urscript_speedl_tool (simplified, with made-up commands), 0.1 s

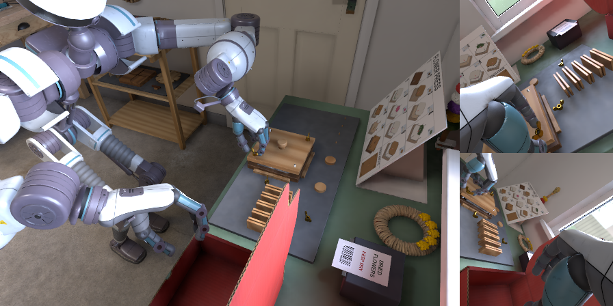R -133 532 345, 42 88 -21, 86 -31 42, 46, tips 22 25 153, 30 92 154, 6 91 154. L 22 656 738, 3 100 -1, -90 3 43, 10, tips 22 -39 153, 23 -84 155, 9 -55 93. Base. Camera 740, -5 67 74, 100 7 0

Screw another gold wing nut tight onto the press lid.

right: speedl(in_tool([0.000, 0.000, 0.000, 0.00, 0.00, 0.00]), a=5)
right: rq_move(156)
right: set_thumb([0.000, 0.000, 0.000])
right: set_index([0.000, 0.000, 0.000])
right: set_middle([0.000, 0.000, 0.000])
left: speedl(in_tool([-0.005, -0.015, 0.000, 0.13, 0.03, 0.41]), a=5)
left: rq_move(235)
left: set_thumb([0.009, -0.051, -0.010])
left: set_index([0.013, 0.054, -0.009])
left: set_middle([0.000, 0.000, -0.031])
set_base([0.000, 0.000, 0.00])
